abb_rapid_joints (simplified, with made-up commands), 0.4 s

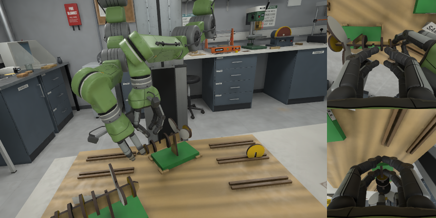R joints 2 4 40 49 154 126 -65, 513 -139 91, -13 31 -94, -94 -35 1, 0, tips 19 -6 146, 18 7 146, -18 9 147, -18 -9 148. L joints -36 8 57 30 138 122 -72, 477 -93 150, -3 3 -100, 40 -92 -4, 10, tips 19 13 147, 18 -13 146, -18 -13 147, -18 13 146. Torso joints 774. Base. Camera 1011 -63 442, -92 4 -39, 7 99 -8
T_ROB_R: MoveAbsJ [2.3,4.0,40.3,49.1,153.6,126.2,-64.9], v10, fine, tool0;
T_ROB_R: g_MoveTo 0.0;
T_ROB_R: Set_thumb [18.8,-5.9,146.1];
T_ROB_R: Set_index [18.4,7.3,146.1];
T_ROB_R: Set_middle [-18.4,9.3,147.4];
T_ROB_R: Set_ring [-18.4,-8.7,147.9];
T_ROB_L: MoveAbsJ [-36.3,8.4,57.1,30.5,137.9,121.8,-71.9], v10, fine, tool0;
T_ROB_L: g_MoveTo 10.5;
T_ROB_L: Set_thumb [18.6,13.2,146.6];
T_ROB_L: Set_index [18.4,-13.3,146.4];
T_ROB_L: Set_middle [-18.4,-12.9,146.5];
T_ROB_L: Set_ring [-18.4,13.1,146.5];
Set_torso [773.9];
Set_base [0.0,0.0,0.0];

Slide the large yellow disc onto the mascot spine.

T_ROB_R: MoveAbsJ [2.3,4.1,40.2,49.0,153.6,126.1,-64.8], v10, fine, tool0;
T_ROB_R: Set_thumb [18.8,-3.5,145.3];
T_ROB_R: Set_index [18.4,3.6,144.4];
T_ROB_R: Set_middle [-18.4,2.6,144.9];
T_ROB_R: Set_ring [-18.4,0.1,144.8];
T_ROB_L: MoveAbsJ [-28.1,-3.0,69.1,35.3,132.8,130.3,-74.2], v200, fine, tool0;
T_ROB_L: g_MoveTo 12.0;
T_ROB_L: Set_thumb [18.6,13.4,146.2];
T_ROB_L: Set_index [18.4,-14.4,146.6];
T_ROB_L: Set_middle [-18.4,-13.7,146.6];
T_ROB_L: Set_ring [-18.4,14.1,146.5];
